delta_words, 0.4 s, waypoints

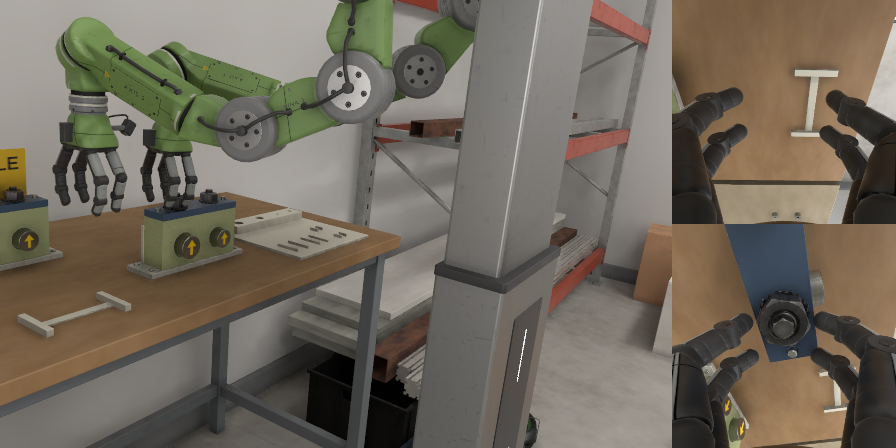R -310 285 1190, -1 100 -1, 71 0 -71, 51, tips 18 -34 147, 18 33 147, -18 33 147, -18 -33 147. L -397 262 1022, 1 100 0, 82 -1 -57, 70, tips 18 43 146, 18 -43 146, -18 -43 146, -18 43 147. Base. Camera 426, 2 25 97, 100 -9 0

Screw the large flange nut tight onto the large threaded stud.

R right 6 near 4 ccw 26 open 1t500499500i500500500m500500500r500501500 L right 0 tipaway 0 open 1t500500500i500500500m500500500r500501500 B500500500
